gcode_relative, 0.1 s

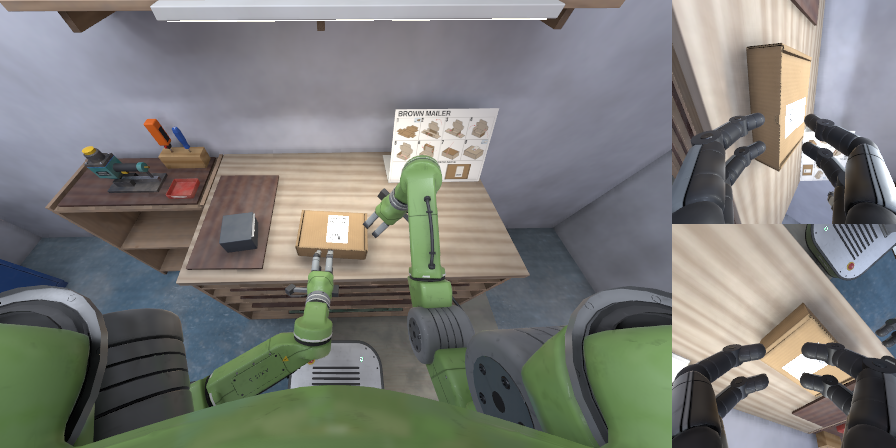R 478 -133 183, 17 17 -97, -69 72 0, 35, tips 18 -25 131, 18 25 131, -18 25 131, -18 -25 131. L 376 37 120, 88 -5 -48, 48 -2 88, 44, tips 19 30 147, 18 -30 147, -18 -30 147, -18 30 147. Base. Head 0 57. Camera 95 2 765, 55 0 -84, 0 -100 0

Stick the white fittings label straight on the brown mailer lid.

T2 G91 G1 X3.8 Y14.4 Z11.5 A0.0 B0.3 C0.3 S43.6
